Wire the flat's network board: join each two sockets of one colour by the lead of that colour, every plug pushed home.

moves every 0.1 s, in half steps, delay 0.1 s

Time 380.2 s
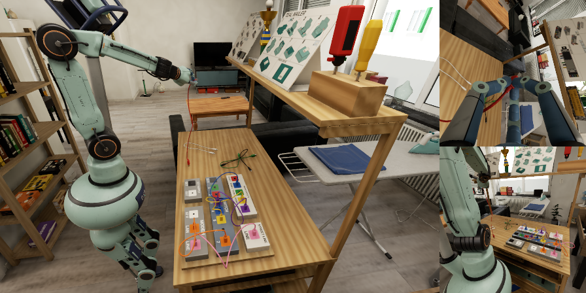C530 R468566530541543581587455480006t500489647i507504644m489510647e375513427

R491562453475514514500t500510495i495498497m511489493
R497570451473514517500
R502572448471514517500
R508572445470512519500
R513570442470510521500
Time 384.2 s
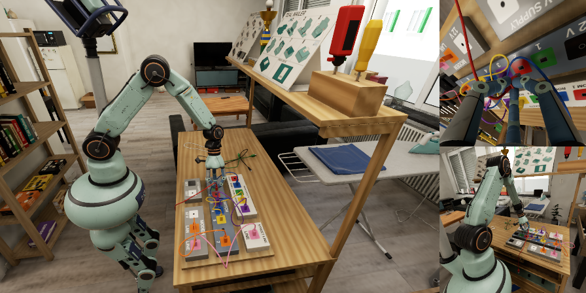C530 R502666441505594468578516560006t500489647i507504645m490509647e446537450

hold
hold
hold
hold
hold
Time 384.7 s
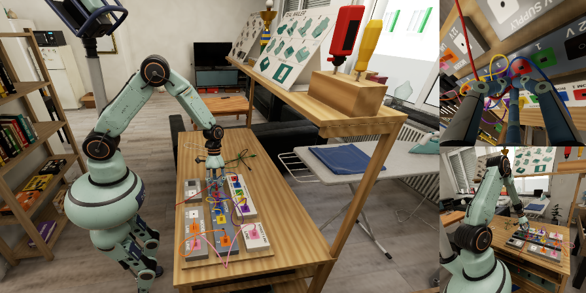C530 R502666441505594468578516560006t500489647i507504645m490509647e446537450

hold
hold
hold
hold
hold
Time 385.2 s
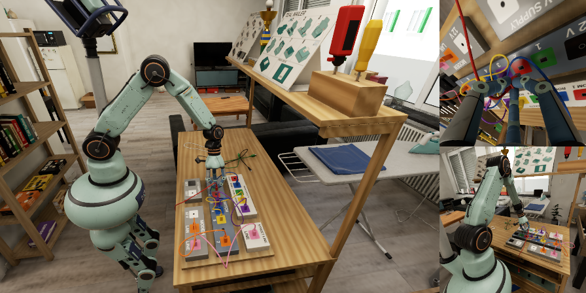C530 R502666441505594468578516560006t500489647i507504645m490509647e446537450

hold
hold
hold
R499484502502500500500
R497466503
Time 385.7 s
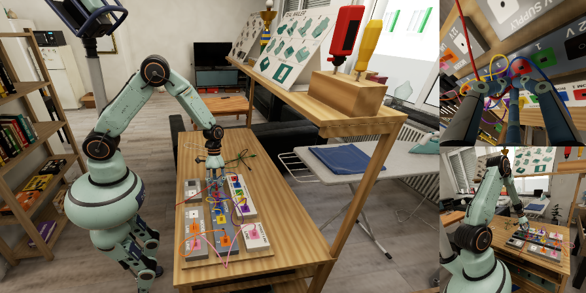C530 R502664441505595468578516561006t500489647i507504645m490509647e445536450

R493448504504500501500
R491434506504500501500
R486424509506500501500
R479420515507500503500t500509495i499499499
R472418519509502502500
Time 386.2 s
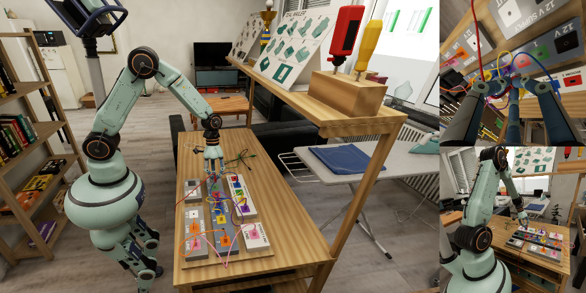C530 R499646443505596473578513561006t500489647i507504645m490509647e432526447

R468420522511502502500i497499498m509490494
R463426527511502502500t500510495i496498498m510490493
R458430532511504504500m511489493
R456434539511504504500
R457440545511504502500
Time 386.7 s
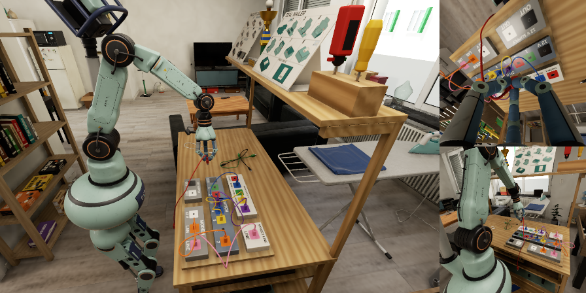C530 R489628450503598481579509560005t500489647i507504644m490509647e414517444

R458444551511504502500
R459446555511504504500
R463448560511504504500
R463450562511504502500
R464454564509504502500
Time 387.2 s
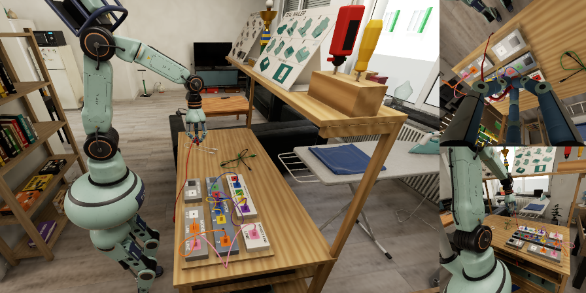C530 R477611467502600492581503558005t500489647i507503644m490509647e401514443

R464454566509504502500
R468456567511504502500
R471456568511504502500
R474456572511504502500
R476458573511504502500
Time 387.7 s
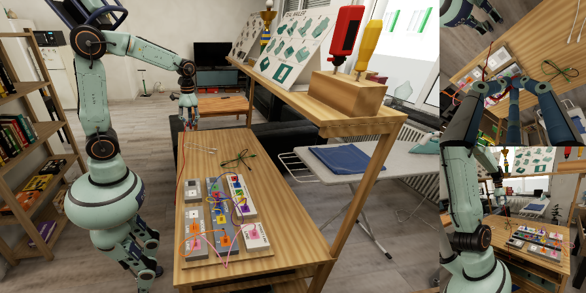C530 R469600484501600499583500555005t500489647i507503644m490509647e396513441

R482458574513504501500
R487458577513504501500
R491462578511504502500
R498462579511504502500
R508466578511504502500
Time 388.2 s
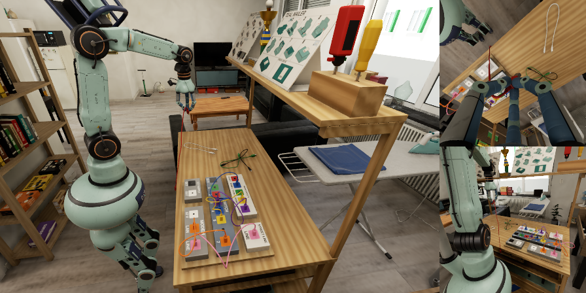C530 R465588507500600510586495551006t500489647i506504644m489509647e398514445

R518470578510504500500
R532476577508502500500
R544482574506502501500i495497497m508495495
R552490566506502501500
R552496554t500502501i501500503m501500502
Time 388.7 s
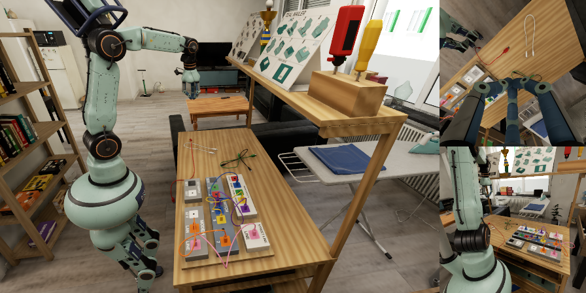C530 R472582526500599516587492549000t500493645i506504644m493504645e410518457

R532500530
R510500508t500503501i500499502m502499501
Rt500504500i497498501m504497500
Rt500505497i496497497m505497497
Rt500506497i494496497m506496497
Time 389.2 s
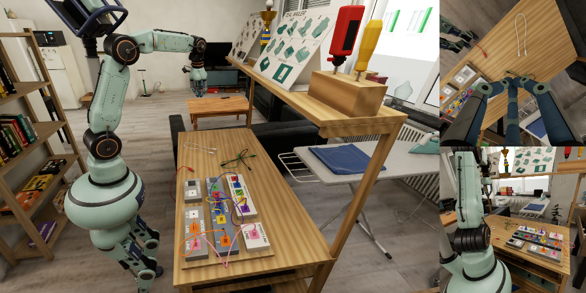C530 R478582531500599517587491549000t500493648i506504647m493504648e414520460

Rt500507497m507496496
hold
hold
Rt500506497
hold
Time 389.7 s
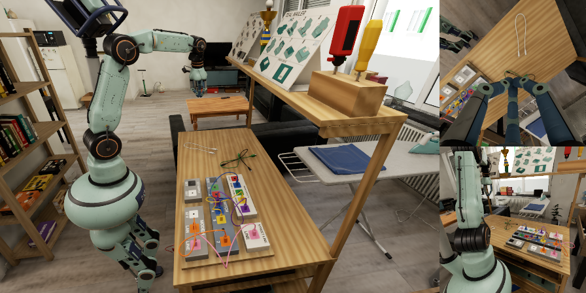C530 R478582531500598517587491549000t500493648i506504647m493504647e414520460

hold
hold
Rt500505497i495497497
Rm506496497
hold
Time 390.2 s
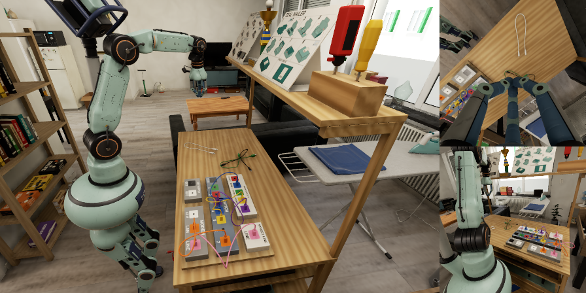C530 R478582531500598517587491549000t500493648i506504647m493504647e414520460

hold
B497500500
B489500500
B478500500
B467500500
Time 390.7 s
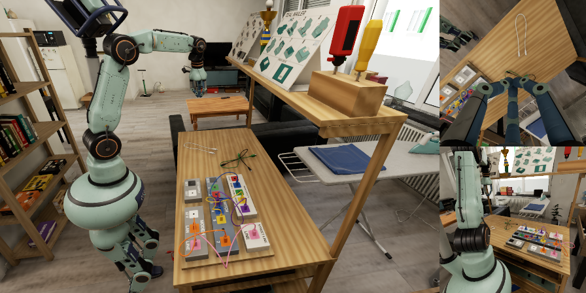C530 R476582531500599517587492549000t500493647i506504647m493504648e409520460

B457500501
Rt500505497 B448500501
B442500501
B438500500
B435500500
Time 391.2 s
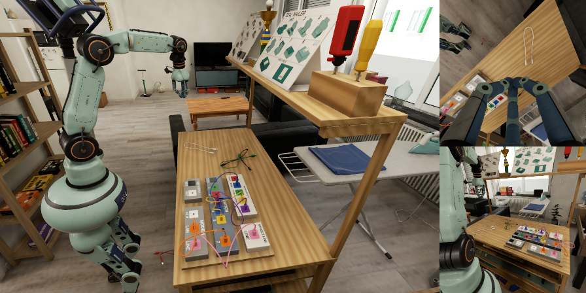C530 R445582526500599517587492549000t500493647i506504647m493504647e381520455

B434500501
B434500501
B437500501
Rt500505498 B442500500
B448500500
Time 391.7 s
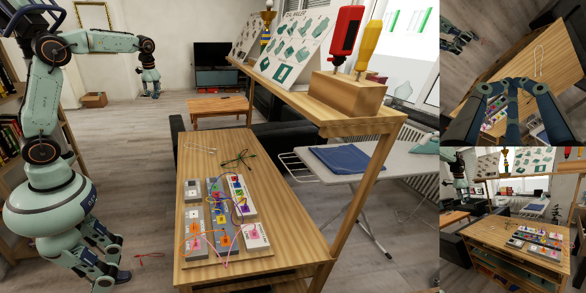C530 R413582521500598517587491549000t500493647i506504647m493504647e347520449

Ri496498497 B457500500
Rt500505497 B466500501
B476500501
Rm505497497 B486500500
hold
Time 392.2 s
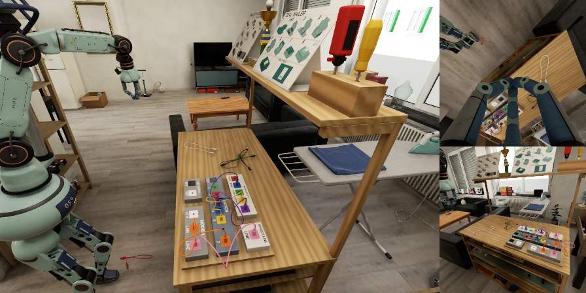C530 R393582518500598517587491549000t500493647i506504646m494504647e330520447

hold
Rt500504498
hold
hold
hold
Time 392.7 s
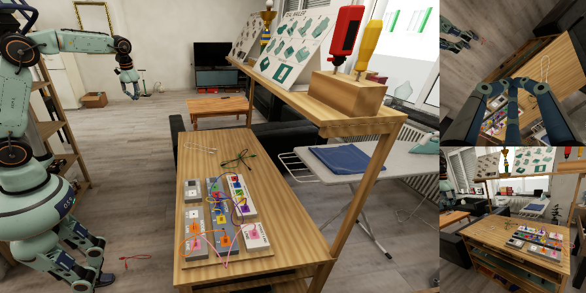C530 R394582518500599517587491549000t500493647i506504646m494504647e330520447

hold
hold
R500502500
R498510500e500508500
R498518500e500520500
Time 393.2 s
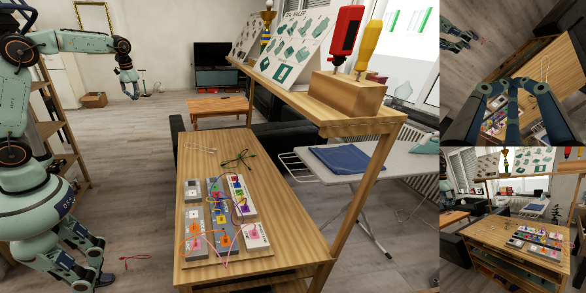C530 R394582518500598517587491549000t500493647i506504646m494504647e330520447

R498528499e502534500
R496530499500500500500e502542500
R498538499e502550500
R502546500e502554500
R502550501e502554500
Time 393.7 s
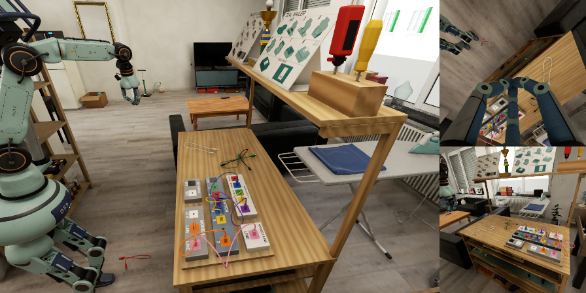C530 R393592518499599517587492549000t500493647i506504646m494504647e330532446

R502546501e500550500
R502542500e500548500
R502540500e500546500
R500540500e500544500
R500536500e500542500
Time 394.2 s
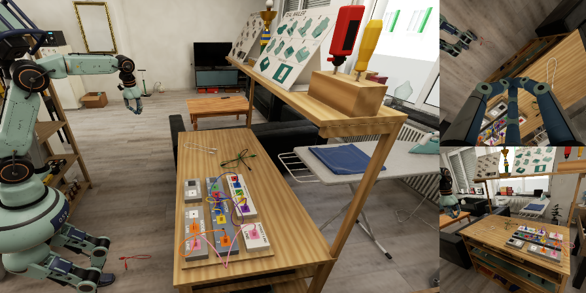C530 R394605518500599517587492549000t500493647i506504646m494504647e331545446

R500538500e500542500
R500538500e500542500
R502540500e502542500
R502544500e502540500
R502544500e502540500
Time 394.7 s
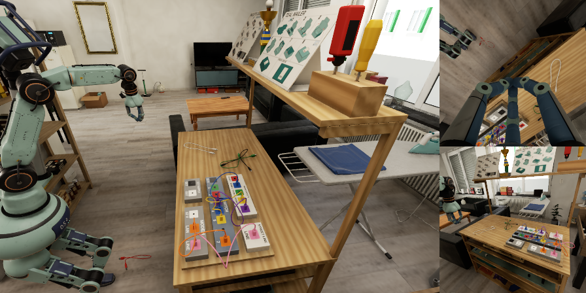C530 R394615518500599517587492549000t500493647i506504646m494504647e331557446

R500540502e502540500
R500542502e502540500
R500542500e501540498
R502542500e503540497
R502540500e503540497
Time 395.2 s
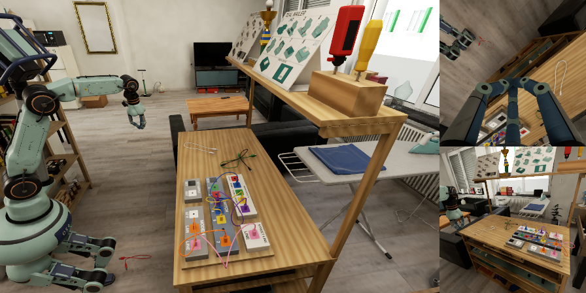C530 R394628518500599517587492549000t500493647i506504646m494504647e332568446

R502542500e503540497
R500540500e503540497
R500540500t500503498e503542497
R500540500m504498497e505544497
R500542500e505544497
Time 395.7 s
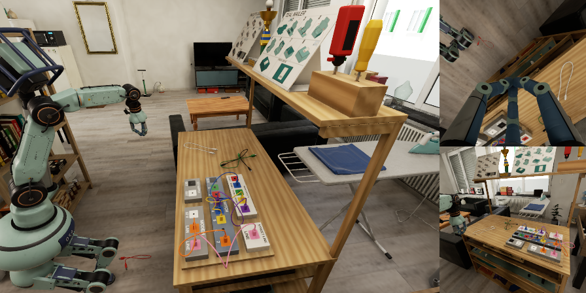C530 R394638518500599517587492549000t500493647i506504646m494504647e333579445

R500540500e505542495
R500542500t500504498i496498498e505542495
R500540500e505540495
R500536500e505538495
R500534500e503536495
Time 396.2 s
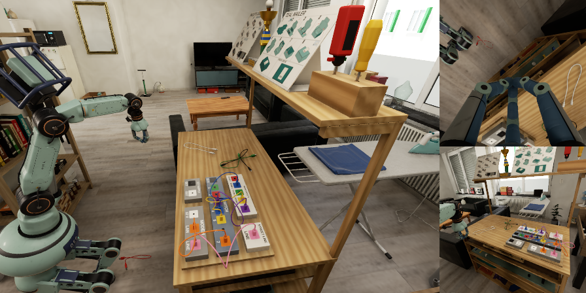C530 R394649518500599517587492549000t500493647i506504646m493504647e334590444

R498532500e503536495
R498524500e503532495
R498514499e501520496
R500506498
R500504500
